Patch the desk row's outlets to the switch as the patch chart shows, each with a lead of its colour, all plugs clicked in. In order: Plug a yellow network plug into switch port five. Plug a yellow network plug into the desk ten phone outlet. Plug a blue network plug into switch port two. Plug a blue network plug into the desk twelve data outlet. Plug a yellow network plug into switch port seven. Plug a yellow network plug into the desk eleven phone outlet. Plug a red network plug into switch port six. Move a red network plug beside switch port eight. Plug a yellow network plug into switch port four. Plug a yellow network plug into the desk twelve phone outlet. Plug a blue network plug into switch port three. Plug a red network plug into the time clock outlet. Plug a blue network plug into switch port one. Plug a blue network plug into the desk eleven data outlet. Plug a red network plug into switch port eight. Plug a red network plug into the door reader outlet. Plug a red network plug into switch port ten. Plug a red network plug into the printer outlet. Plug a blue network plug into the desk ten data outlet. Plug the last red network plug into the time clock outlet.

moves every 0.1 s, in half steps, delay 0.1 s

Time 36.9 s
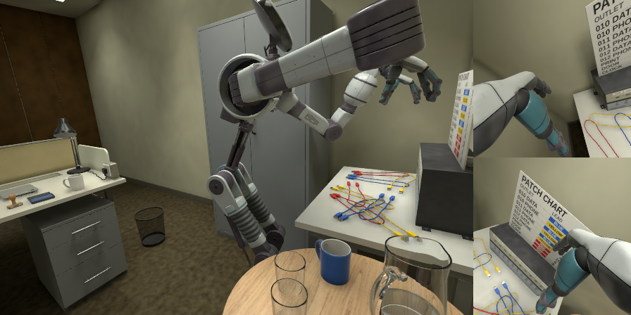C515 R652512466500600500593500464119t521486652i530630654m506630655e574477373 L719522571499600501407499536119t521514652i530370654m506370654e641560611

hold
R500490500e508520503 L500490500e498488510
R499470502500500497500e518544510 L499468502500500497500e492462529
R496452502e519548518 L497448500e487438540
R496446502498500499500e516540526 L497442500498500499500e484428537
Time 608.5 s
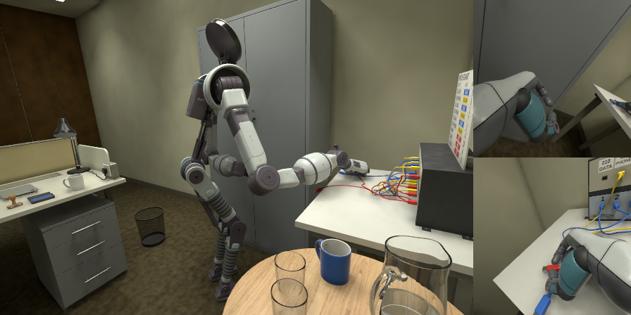C515 R663620570524570568594501466002t524541634i527574636m509554591e523592490 L551627592582550472468500405005t524460633i526423635m508446593e442605679

Rt500506497i501493497m500500499
Rt502514493i503486493m500500496
Rt503520489i504481489
Rm500500496
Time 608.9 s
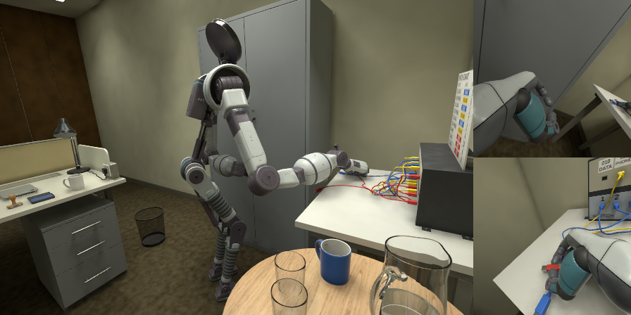C515 R663621570524570568594500466001t525542633i527572635m509554590e523592490 L552627592582550472468500405005t524460633i526423635m508446593e442605679

Rt502521490m500500496
Rm500500496
Rt502521489m500500496
hold
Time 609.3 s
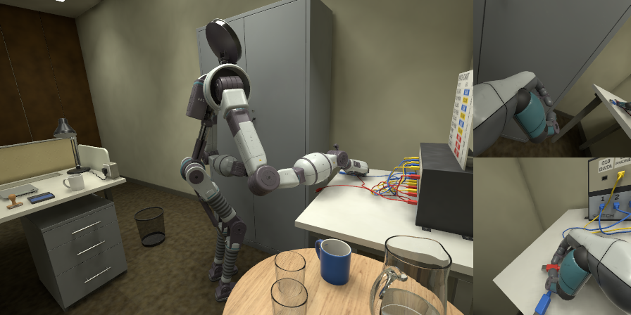C515 R664621570524570568594500466000t525542634i527572635m509554585e523592490 L552627592582550472468500405005t524460633i526423635m508446593e442605679

Ri504481489m500500496
R500492497501502498500
R497472493501506498500
R485456487500514500500m500501498
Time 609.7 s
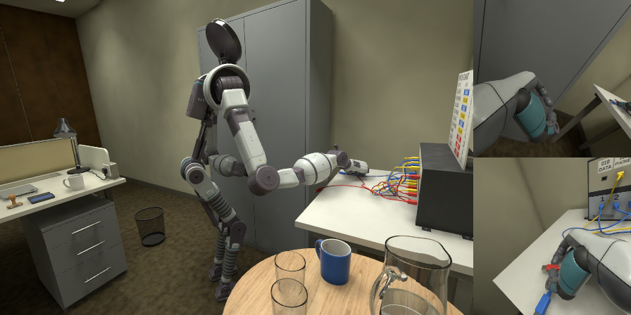C515 R664619569525569568594500465000t524542634i527572635m509554580e522592490 L552627592582550472468499405005t524460633i526423635m508446593e442605679

R463458472500530500500
R445472457500542500500
R439488448500546500500e399550576
R440500446498548499500e403544586
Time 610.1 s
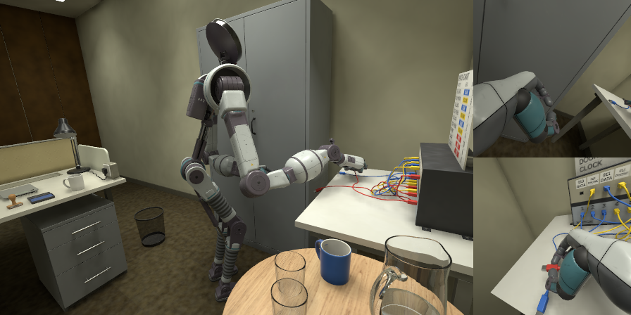C515 R655611561540569560583500444001t524542634i527572635m509555579e505601502 L552627592582550472468499405005t524460633i526423635m508446593e442605679

R446512448498552499500e411540599
R456520452500550500500e431528581
R466526462500544500500e456514550
R473532472497534500500e471506524
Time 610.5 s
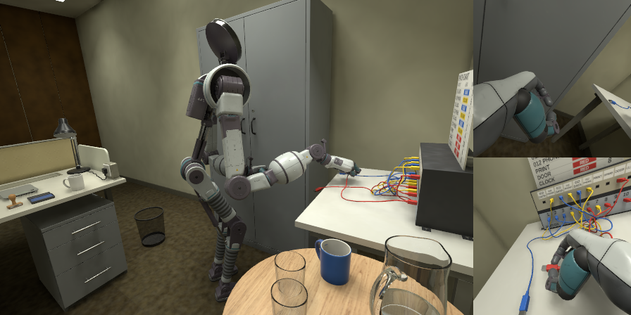C515 R645614549559569542558501418001t524542634i527572635m509555579e490607517 L552627592582550472468499405005t524460633i526423635m508446593e442605679

R482534480497524500500e484500501
R489530488500516500500e494496488
Re500498490
R498504499499502502500
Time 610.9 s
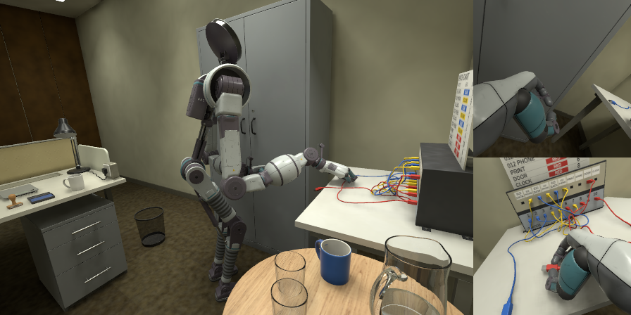C515 R642620545565569532544500410001t524542634i527572635m509555579e488607516 L552627592582550472468500405005t524460633i526423635m508446593e442605679

hold
hold
R500502500
R500504500t502516492i503485492
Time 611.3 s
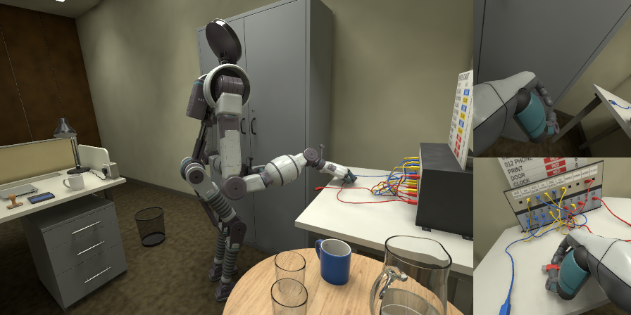C515 R642620545565569531543500410001t524542634i527572635m509555579e488607516 L552627592582550472468500405005t524460633i526423635m508446593e442606679

Rt501506498i501495498
Rt500499500i500501500
hold
Rt500499500i500501500
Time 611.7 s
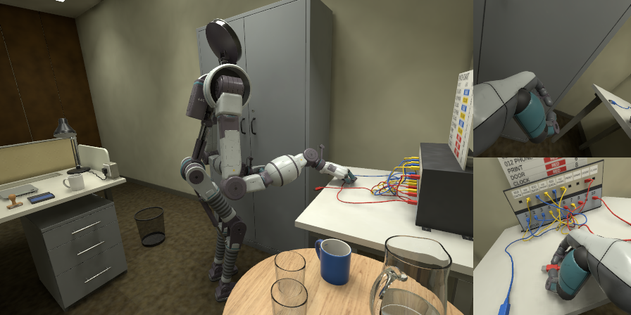C515 R642621545565569531544500410003t524541634i527573636m509555579e488607516 L552627592582550472468500405005t524460633i526423635m508446593e442606679

Rt500499500i500501500
Rt500497500i499503500
Rt500495499i499504499
Rt500497499m500500501
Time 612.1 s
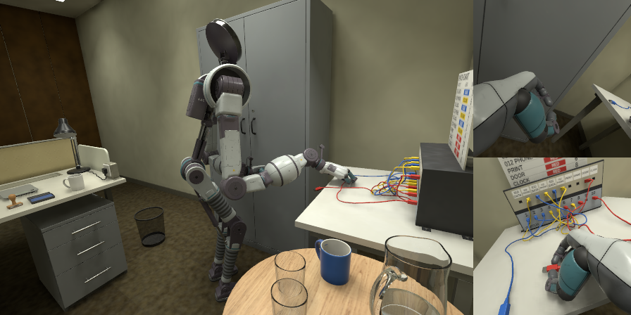C515 R642621545565569531544500410006t524539634i526575636m509555579e488607516 L552627592582550472468500405005t524460633i526423635m508446593e442606679

Rt501500500m500499504
Rt500502500m500499508
Rm500499509
Rm499500507
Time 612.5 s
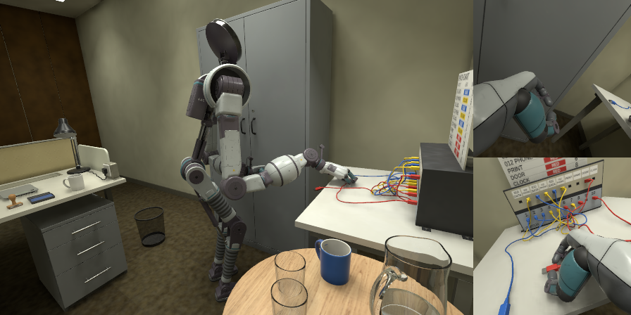C515 R642621545565569531544500410008t524538633i526578635m509554585e488607516 L552627592582550472468500405005t524460633i526423635m508446593e442606679

Rm499500504
Rm500500503
R500500500500498500500
R500500497500488500500
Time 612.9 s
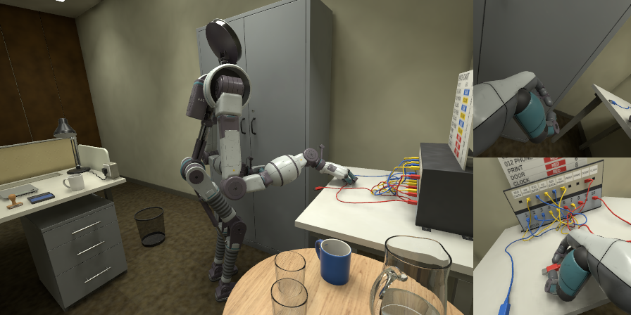C515 R642621545565569531544500410007t524538633i526578635m509554591e488607516 L552627592582550472468500405005t524460633i526423635m508446593e442606679

R501500496500476500500m500501501
R500500493500472500500
R500500493500470500500e506464407
R499500494501470498500
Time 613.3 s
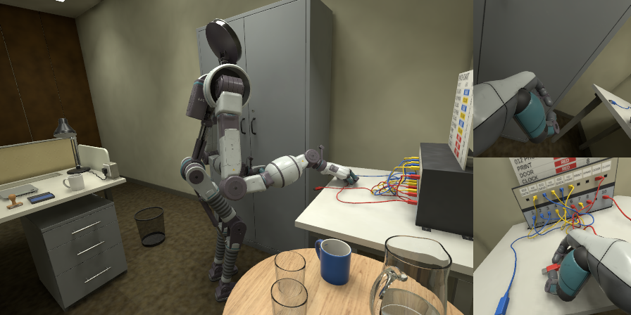C515 R642621545559570541558500418008t524538633i526578635m509554592e489602500 L552627592582550472468500405005t524460633i526423635m508446593e442605679

R499500494503472500500
R500504497502482501500m500500499
hold
R500502500
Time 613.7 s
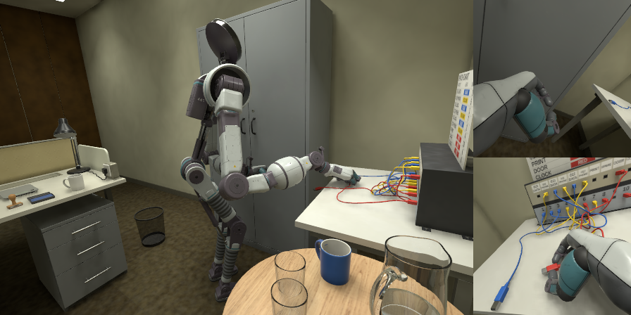C515 R641621544551569550570500429008t524538633i526578635m509555591e490596489 L552627592582550472468500405005t524460633i526423635m508446593e442605679

R500502500500498500500
hold
Rt500501500i500498500m500500502
Rt500505500i500495500
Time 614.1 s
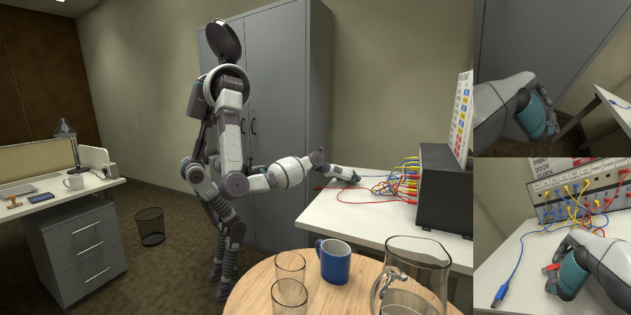C515 R641621544551569551571500429007t524539633i526578635m509555591e490596488 L552627592582550472468500405005t524460633i526423635m508446593e442605679

Ri500500501
Rt501503499i501497499
Rt501510495i502489494m500500498
Rt502516491i503482490m500500496
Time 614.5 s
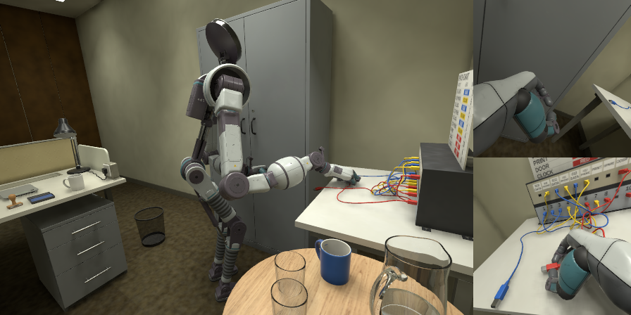C515 R641621544551570551571500429003t524542633i527577636m509554592e490596488 L551627592582550472468499405005t524460633i526423635m508446593e442605679

Rt502518491i503482490
Ri503482491m500500496
Rt502515493i503484492m500500496
Rt501512494i502487494m500500496
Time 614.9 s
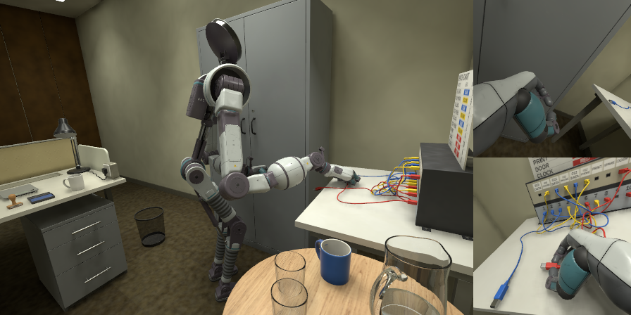C515 R641621544551569551571500429000t525544632i527574635m509554586e490596488 L552627592582550472468500405005t524460633i526423635m508446593e442605679

Rt501510495i502489494m500500496
Rt501507497i502492496m500500496
Rm500500496
Rm500501497
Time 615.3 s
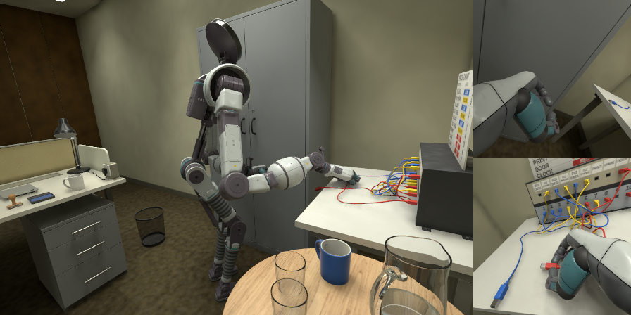C515 R641621544551569551571500429000t525544633i527574635m509554581e490596488 L552627592582550472468500405005t524460633i526423635m508446593e442605679

Ri501492496
hold
hold
Rt500504498i501496498
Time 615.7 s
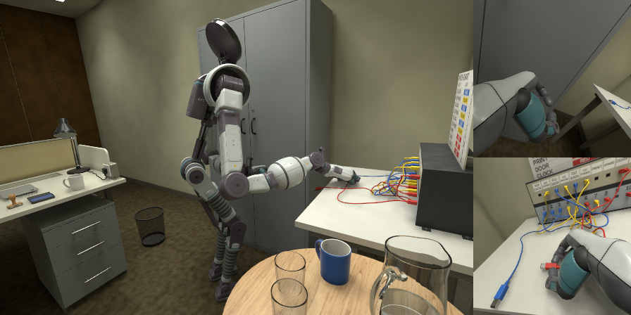C515 R641621544551569551571500429000t525544633i527574635m509555579e490596488 L552627592582550472468500405005t524460633i526423635m508446593e442605679

Rt500501500i501500500
Rt500499500
Ri500501500
Rt500499500
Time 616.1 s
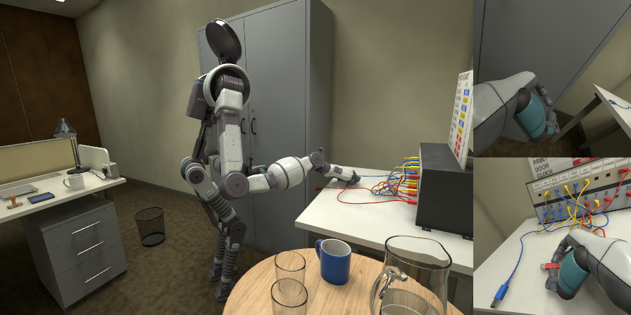C515 R641621544551569551571500429002t525543633i528575635m509555579e490596488 L552627592582550472468500405005t524460633i526423635m508446593e442605679

Rt500499500i499501500
Rt500498500i499502500
Ri500501499
hold
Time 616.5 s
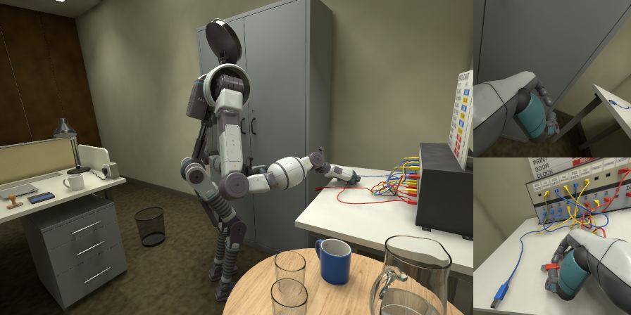C515 R641621544551569551571500429004t525541633i526577635m509555579e490596488 L552627592582550472468500405005t524460633i526423635m508446593e442605679

hold
hold
hold
R501500498500496500500
R502498497500494500500t499502500i499499501m500499514
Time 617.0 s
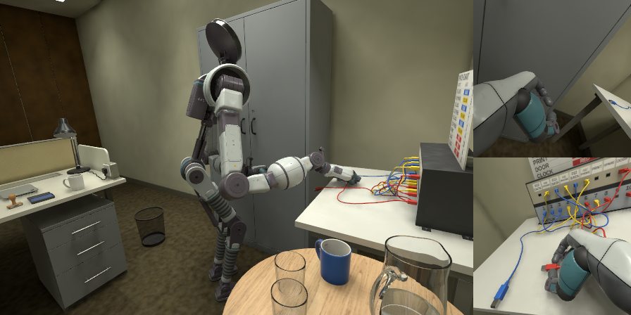C515 R641621544550569551572500430005t525541633i527577635m509555579e490595487 L552627592582550472468499405005t524460633i526423635m508446593e442605679

Rt499505500i500496501
R501500498500498500500
R500500500t500502499i500497499
Rt502510495i502489494m500500498
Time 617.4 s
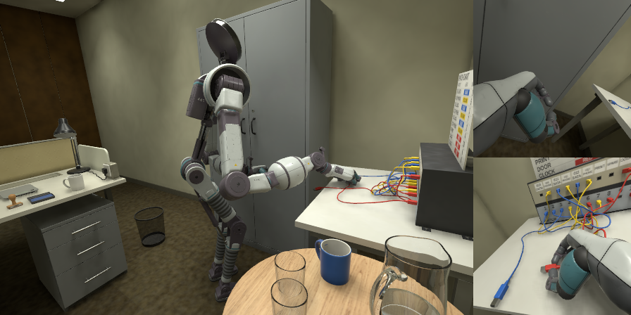C515 R642621544549569552573500432001t524543634i526575636m509554592e491594485 L552627592582550472468500405005t524460633i526423635m508446593e442605679

Rt503517491i504483490m500500496
Rt503520490i504482490
Rt502519490m500500496
Ri498483490m500500496
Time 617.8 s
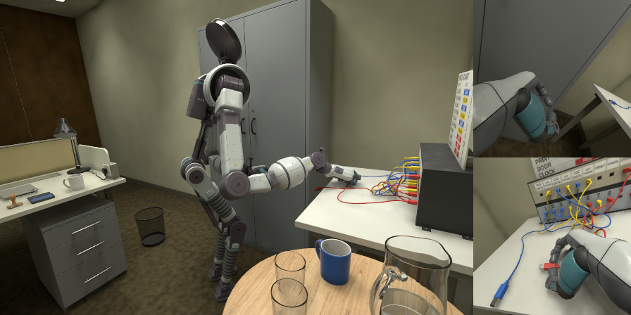C515 R642621544549569552573500432000t524544633i537572635m509554588e491594485 L552627592582550472468500405005t524460633i526423635m508446593e442605679

Rt503519489i494485491m500500496
Ri492486492m500500496
hold
Rt504519489i492485491m500500496
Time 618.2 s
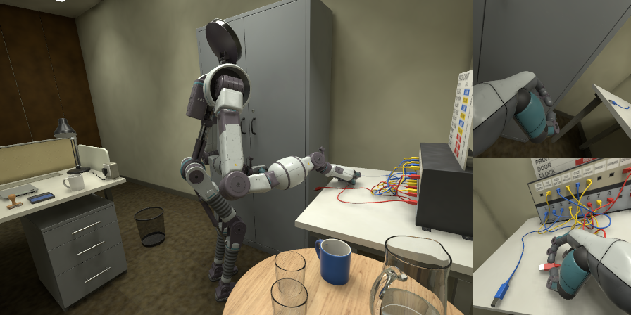C515 R642621544549569552573500432000t523545633i533573635m509554582e491594485 L552627592582550472468499405005t524460633i526423635m508446593e442605679

Ri497482490m500501497
Ri501480489
hold
hold
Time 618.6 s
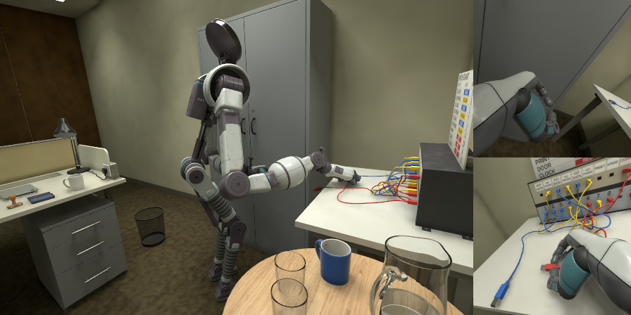C515 R642621544549569552573500432000t522545633i528574636m509555580e491594485 L552627592582550472468499405005t524460633i526423635m508446593e442605679

R500500500
R500496500
R500490500
R500478500e508492486
R500472500e509490484
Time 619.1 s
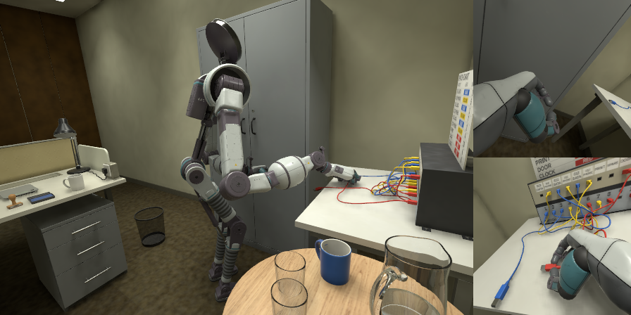C515 R642619544549569552573500432000t522545633i528574636m509555580e492593484 L552627592582550472468500405005t524460633i526423635m508446593e442605679

R500482500e506494492
Re501498498
hold
hold
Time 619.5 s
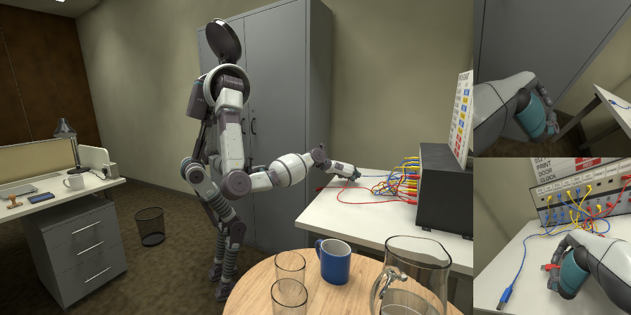C515 R642616544549569552573500432000t522545633i528574636m509555580e492593483 L552627592582550472468500405005t524460633i526423635m508446593e442605679

R494480491500506500500
R488458479500516500500
R481436467500528500500
R477424457500538500500e488528548
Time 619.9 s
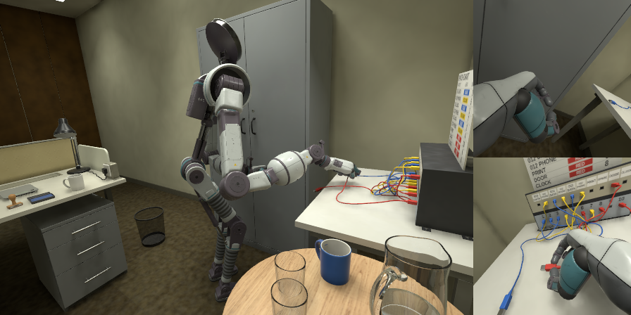C515 R639608539555569547565500424000t522545633i528574636m509555580e490595487 L552627592582550472468500405005t524460633i526423635m508446593e442605679

R478426448499544502500e501530554
R482438441499548504500e514530561
R489446436498550506500e529528564
R493454434498552506500e541524563
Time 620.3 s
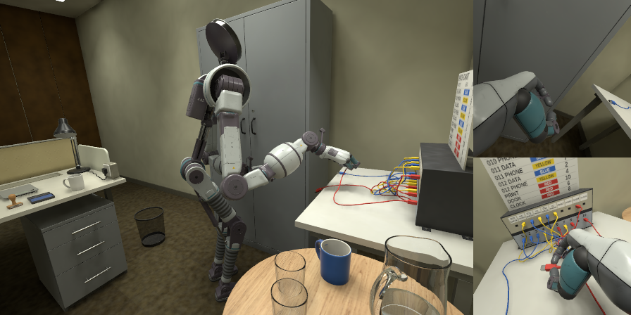C515 R635593526566571526535501406000t522545633i528574636m509555580e491601499 L552627592582550472468500405005t524460633i526423635m508446593e442605679

R496462432498552506500e554522559
R502466428498552506500e565516553
R510474426500552507500e579510548
R520476426500552507500e590502543
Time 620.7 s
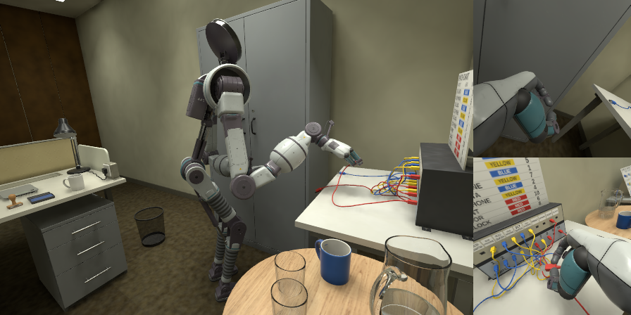C515 R635586509568573500498502400000t522545633i528574636m509555580e504605510 L551627592582550472468500405005t524460633i526423635m508446593e442605679

R529484427500554507500e596500555
R536486428500554507500e601500585
R545492432501552506500e608494600
R556496434499550504500e613480583
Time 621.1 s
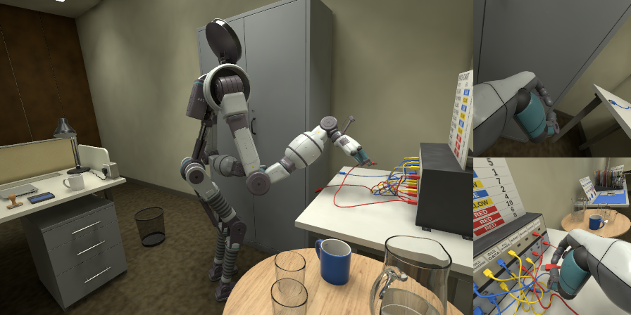C515 R642583493560576477461503408000t522545633i528574636m509555580e525604526 L552627592582550472468500405005t524460633i526423635m508446593e442605679

R566500434499548502500e616464547
R572502436499546502500e615454527
R571504444499538502500e607452538
R564504457500530500500e592452540
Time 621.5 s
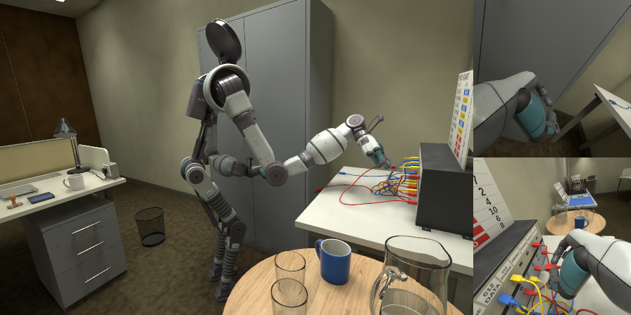C515 R656584478549577459434502425000t522545633i528574636m509555580e549596535 L552627592582550472468500405005t524460633i526423635m508446593e442605679

R551504469498522499500e568460521
R535502478497514500500
R518502488500508500500
R506498495
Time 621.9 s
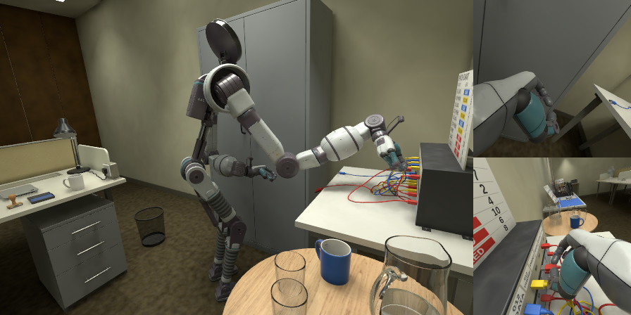C515 R664585473543577454425502434000t522545633i528574636m509555580e560589538 L552627592582550472468500405005t524460633i526423635m508446593e442605679

hold
hold
R505500496502492497500
R507502493505486496500
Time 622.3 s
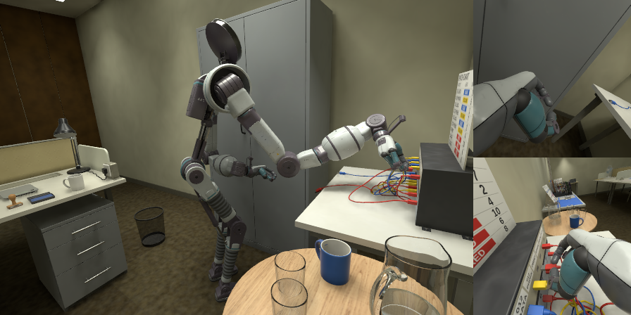C515 R665585473545577455426504432000t522545633i528574636m509555580e560589538 L552627592582550472468499405005t524460633i526423635m508446593e442605679

R503500492
R500500497501496498500
hold
hold
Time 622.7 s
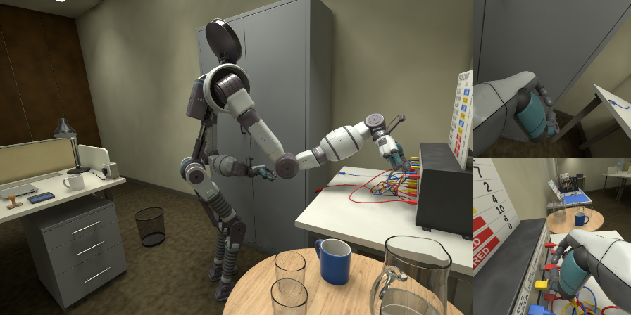C515 R665585472548577459430506429000t522545633i528574636m509555580e558590537 L552627592582550472468500405005t524460633i526423635m508446593e442605679

hold
R501500498503500500500
R501500498504500501500
R503500495
R507500493
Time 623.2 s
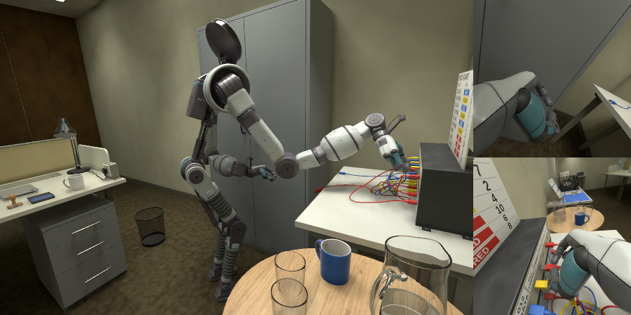C515 R666585472548578460430507429000t522545633i528574636m509555580e559589537 L552627592582550472468500405005t524460633i526423635m508446593e442605679

R509500491
R510500492
R509500494
hold
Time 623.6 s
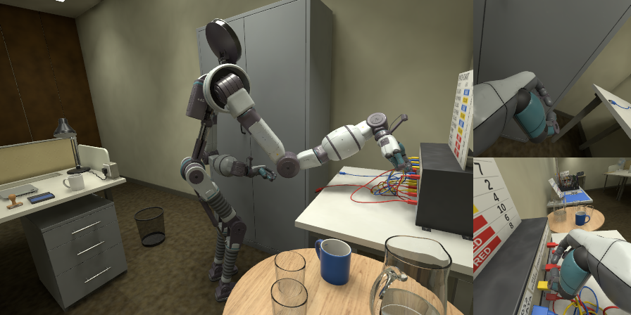C515 R667585471548578460430507429000t521545633i528574636m509555580e560589537 L551627592582550472468500405005t524460633i526423635m508446593e442605679

hold
hold
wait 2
R509502494
R512502494
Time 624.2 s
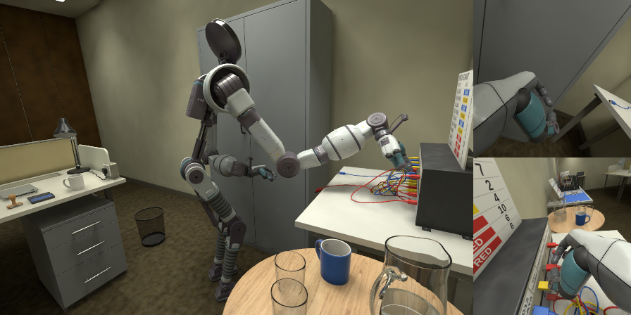C515 R667585471548578460430507429000t520545632i528574636m509555580e560589537 L551627592582550472468499405005t524460633i526423635m508446593e442605679

R513502492
R516502491503502500500
hold
hold
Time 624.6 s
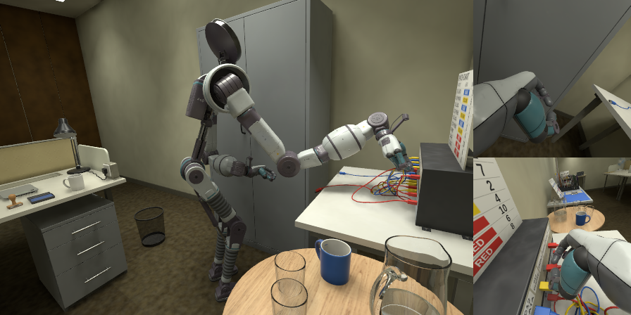C515 R667584470548578461429508430000t519546632i527574636m509555580e562588537 L551627592582550472468499405005t524460633i526423635m508446593e442605679

hold
R512506494
R512506494500502500500
R515508493500504500500
R516508494500504500500
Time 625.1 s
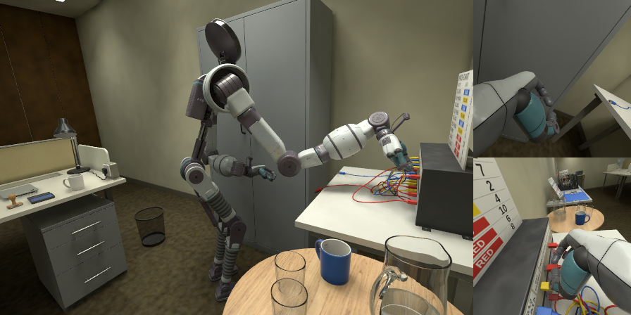C515 R668584470548578460428508431000t519546632i527574637m509555580e562587537 L551627592582550472468499405005t524460633i526423635m508446593e442605679

R516508494500504500500
R515510493
hold
hold
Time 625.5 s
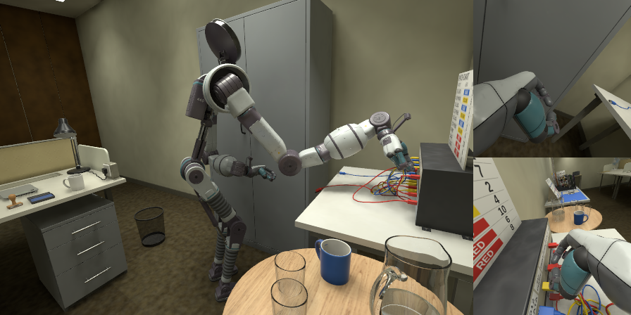C515 R668584470547578459427508432000t519546631i527574637m509555580e563587537 L551627592582550472468499405005t524460633i526423635m508446593e442605679

R509506494
R508506496t508518492m500501499e508496513
R508506496t507513495i502484491m500500502
Rt506502499i501494495m500499508
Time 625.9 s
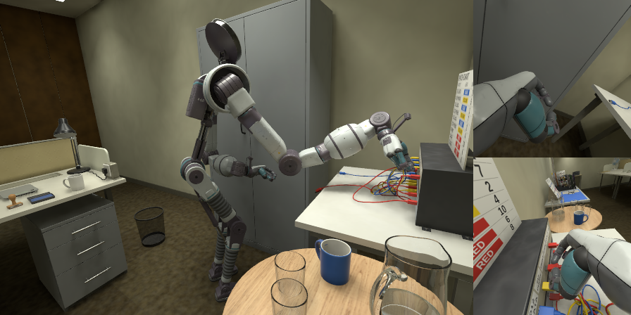C515 R668584470547578459427508432000t519546632i527574637m509556579e563587539 L551627592582550472468499405005t524460633i526423635m508446593e442605679

Rt504495501i499501498m500500510
Rt505494502i500502499m500500508
Rt503494502i499502500m499500508
hold
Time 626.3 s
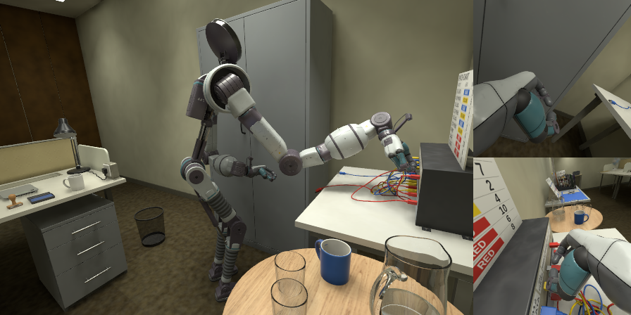C515 R669585469547578459427508432004t524541633i526576635m509555591e564586539 L552627592582550472468500405005t524460633i526423635m508446593e442605679

Rt501496501m500500502
hold
hold
Rt499498501
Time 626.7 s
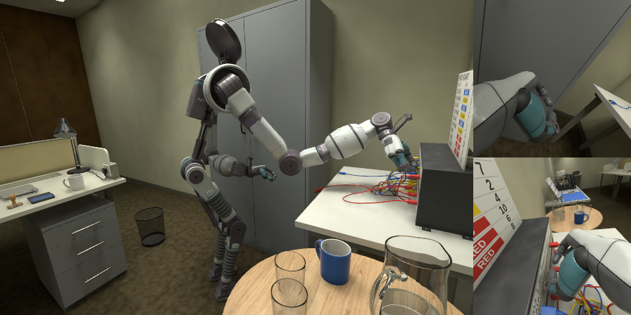C515 R669585470547578459427508432006t526539633i526577635m509554593e564586539 L552627592582550472468500405005t524460633i526423635m508446593e442605679

Rt499499501
Rt498499501
R500502500
Rt498500501
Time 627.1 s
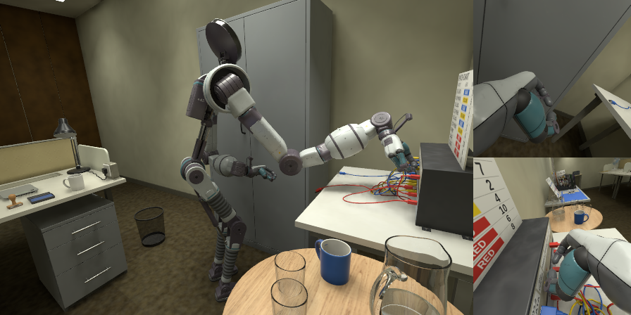C515 R669585470547578459427508432007t525539634i526577635m509555593e564586539 L552627592582550472468500405005t524460633i526423635m508446593e442605679

R497496500
R488480504499496502500t498500500
R474466509499490502500
R447468524499486502500t500501499
R425484538497482500500t501498499i500502500
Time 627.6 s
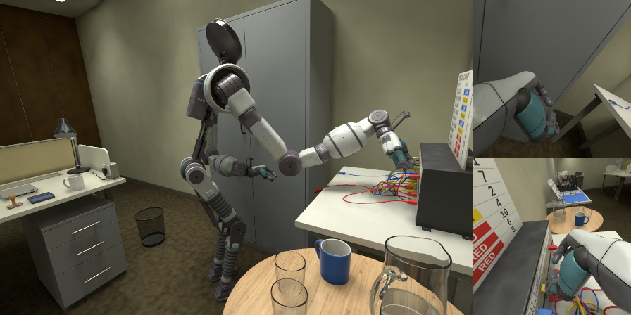C515 R665580471548578461430508429007t524539634i526577635m509554593e559590539 L552627592582550472468500405005t524460633i526423635m508446593e442605679

R419508546497480500500t500495500i499506500
R420524549496482502500t500495500e401552509
R422538548493482503500e393550506
R426548546493482503500e389546508
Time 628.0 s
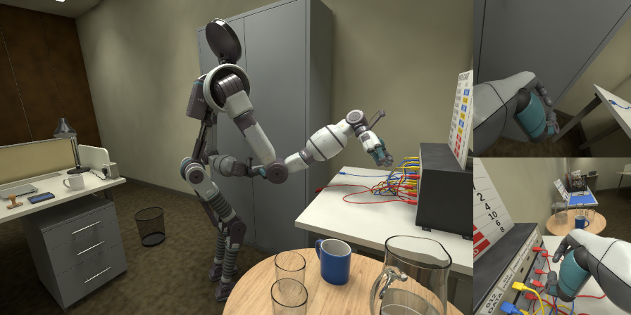C515 R647581482553578466441505419014t524535633i526582635m509555593e538601542 L552627592582550472468500405005t524460633i526423635m508446593e442605679

R430556544494480501500e385540508
R438564540494480501500e384532505
R449576535496482502500e391526499
R462582527497484500500e401516467
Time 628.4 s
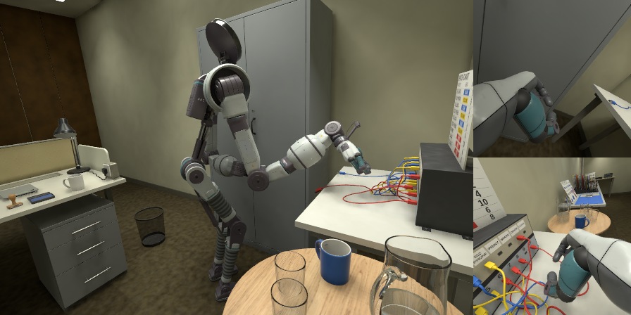C515 R633594491557577471454500411014t524534633i526583635m509555593e513609542 L552627592582550472468499405005t524460633i526423635m508446593e442605679

R474578516500488500500e422506431
R484568509500492500500e446498416
R492552504502496501500e468494427
R496536502e483492444
